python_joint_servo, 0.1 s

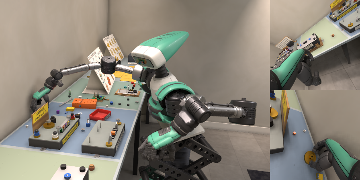R joints 119 31 -109 60 105 -47 1, 751 -169 36, 0 0 -100, 90 44 0, 31, tips 15 24 125, 24 70 125, 7 70 125, -10 40 66, -22 39 59. L joints 95 136 -63 105 126 -74 -36, 284 580 167, 1 0 -100, -99 16 -1, 23, tips 16 -20 107, 17 -73 108, 6 -43 74, -10 -40 66, -22 -39 60. Torso joints 116. Base. Camera 509 1290 663, -19 -93 -33, -98 18 5
right.servo_j([2.083, 0.543, -1.901, 1.046, 1.831, -0.822, 0.013])
right.gripper.move(0.031)
right.move_thumb(0.015, 0.024, 0.125)
right.move_index(0.024, 0.070, 0.125)
right.move_middle(0.007, 0.070, 0.125)
right.move_ring(-0.010, 0.040, 0.066)
right.move_little(-0.022, 0.039, 0.059)
left.servo_j([1.667, 2.374, -1.100, 1.836, 2.191, -1.295, -0.634])
left.gripper.move(0.023)
left.move_thumb(0.016, -0.020, 0.107)
left.move_index(0.017, -0.073, 0.108)
left.move_middle(0.006, -0.043, 0.074)
left.move_ring(-0.010, -0.040, 0.066)
left.move_little(-0.022, -0.039, 0.060)
torso.move(0.116)
base.move(0.000, 0.000, 0.000)

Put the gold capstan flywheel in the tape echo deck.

right.servo_j([2.063, 0.545, -1.902, 1.051, 1.817, -0.800, 0.019])
right.gripper.move(0.032)
right.move_thumb(0.015, 0.023, 0.125)
right.move_ring(-0.010, 0.040, 0.067)
left.move_index(0.016, -0.074, 0.108)
left.move_middle(0.006, -0.044, 0.074)
left.move_little(-0.021, -0.039, 0.060)
